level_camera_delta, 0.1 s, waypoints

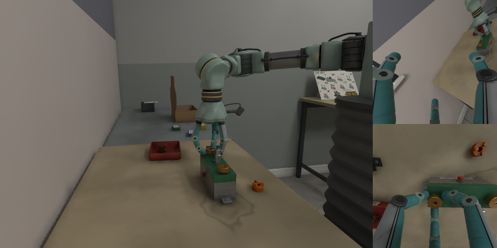R 71 248 709, 0 100 0, -33 0 -94, 31, tips 0 -22 147, 19 14 147, -22 12 147. L 272 12 213, -89 11 44, 46 21 86, 142, tips 0 82 147, 71 -41 147, -71 -41 147. Base. Camera 337, 0 23 97, 100 2 0

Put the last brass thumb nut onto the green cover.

R500500500500431500507t500496500i503501500m497502500 L500500500500500500500 B500500500
